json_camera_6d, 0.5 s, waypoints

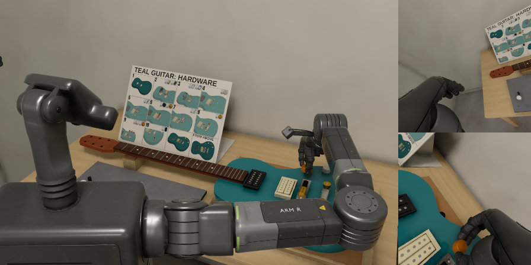R 322 100 1205, 2 86 51, 2 -51 86, 17, tips 15 31 124, 24 63 125, 6 62 125, -10 43 55, -22 42 50. L -518 -151 979, 3 86 51, -1 52 -86, 96, tips 15 12 123, 21 -106 124, 4 -106 125, -13 -107 122, -28 -104 102. Base. Camera 817, -2 -86 -51
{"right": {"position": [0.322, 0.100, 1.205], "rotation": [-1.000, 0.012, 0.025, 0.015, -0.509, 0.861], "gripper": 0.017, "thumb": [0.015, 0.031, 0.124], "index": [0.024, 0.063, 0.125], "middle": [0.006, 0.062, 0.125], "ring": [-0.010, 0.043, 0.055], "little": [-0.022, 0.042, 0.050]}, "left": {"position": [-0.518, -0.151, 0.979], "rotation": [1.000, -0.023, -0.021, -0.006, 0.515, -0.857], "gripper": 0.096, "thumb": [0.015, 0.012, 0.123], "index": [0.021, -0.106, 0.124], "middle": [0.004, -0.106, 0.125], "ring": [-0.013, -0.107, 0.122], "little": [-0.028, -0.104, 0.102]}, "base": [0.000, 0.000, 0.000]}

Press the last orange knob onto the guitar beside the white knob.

{"right": {"position": [0.431, 0.095, 1.215], "rotation": [-0.999, 0.004, 0.048, 0.039, -0.510, 0.859], "gripper": 0.003, "thumb": [0.015, 0.044, 0.120], "index": [0.023, 0.058, 0.123], "middle": [0.006, 0.056, 0.122], "ring": [-0.010, 0.044, 0.055], "little": [-0.021, 0.042, 0.051]}, "left": {"position": [-0.518, -0.151, 0.980], "rotation": [1.000, -0.023, -0.021, -0.006, 0.514, -0.857], "gripper": 0.096, "thumb": [0.015, 0.012, 0.123], "index": [0.021, -0.106, 0.124], "middle": [0.004, -0.106, 0.125], "ring": [-0.013, -0.107, 0.122], "little": [-0.028, -0.104, 0.102]}, "base": [0.000, 0.000, 0.000]}
